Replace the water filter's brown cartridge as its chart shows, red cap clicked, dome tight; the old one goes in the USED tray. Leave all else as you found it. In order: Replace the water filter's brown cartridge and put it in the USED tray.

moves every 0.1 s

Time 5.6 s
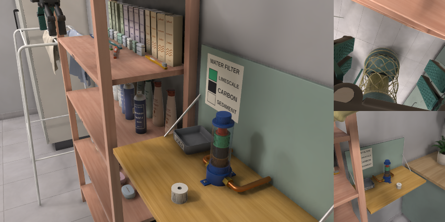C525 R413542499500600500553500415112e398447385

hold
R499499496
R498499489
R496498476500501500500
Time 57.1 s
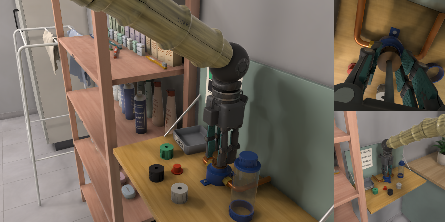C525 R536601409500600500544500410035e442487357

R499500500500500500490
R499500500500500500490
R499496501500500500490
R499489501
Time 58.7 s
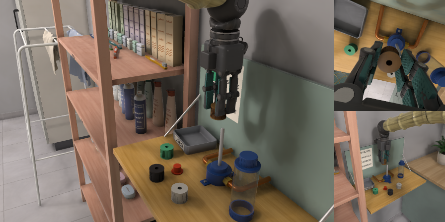C525 R534572417500600500542500409035e434476359

R488526544500503500500
R487525546500503500500e506509529
R487529546501503500500e507511530
R488532544501503500500e506513531
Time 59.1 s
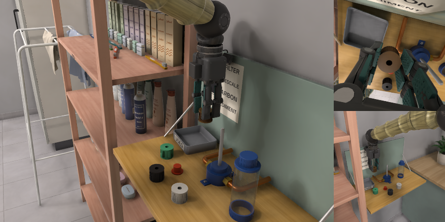C525 R530584437500600500538500407035e437479373

R489533541501503500500
R490532536500503500500
R493528527
R496521516501502500500
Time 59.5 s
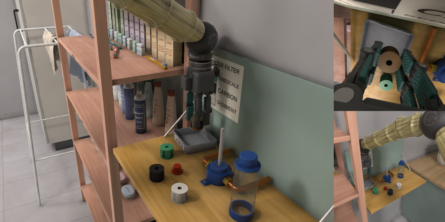C525 R526596450500600499534499406035e439486385

R498513507
hold
hold
hold
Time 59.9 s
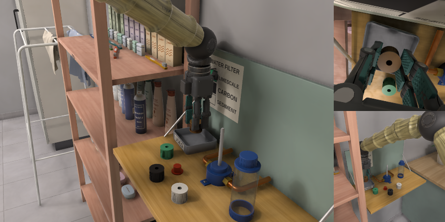C525 R526599451500600501533501406035e440487387

R498507501
R496514502
R496520502
R497521501
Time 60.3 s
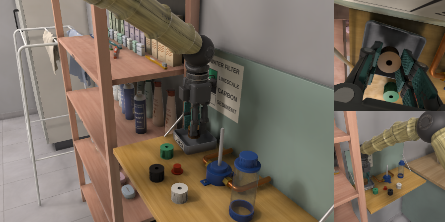C525 R525604452500600500533500406035e441489388

R498517501
R499511500
R500507500
R500505500
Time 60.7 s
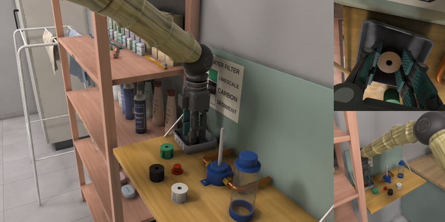C525 R525610452500600500533500406035e442492389

hold
hold
R500501500500500500511
R500500500
